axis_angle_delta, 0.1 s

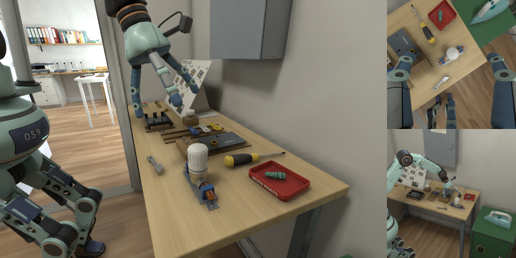R 565 -199 207, 35 -12 -93, -64 -76 -14, 142, tips 0 -82 147, 71 41 147, -71 41 147. Camera 622 -576 296, -2 92 -38, 100 1 -3

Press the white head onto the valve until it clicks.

done
